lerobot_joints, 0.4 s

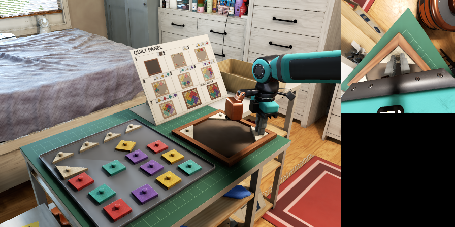R joints 10 -2 110 0 72 -73, 617 -94 889, 0 0 -100, -90 45 0, 13. Camera 92 699 1411, 71 -54 -45, -61 -79 -1
{"j1.pos": 9.7, "j2.pos": -2.1, "j3.pos": 109.6, "j4.pos": 0.1, "j5.pos": 72.1, "j6.pos": -73.2, "grip.pos": 12}

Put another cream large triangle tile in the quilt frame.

{"j1.pos": 10.0, "j2.pos": -2.3, "j3.pos": 109.8, "j4.pos": 0.1, "j5.pos": 72.0, "j6.pos": -73.6, "grip.pos": 9}
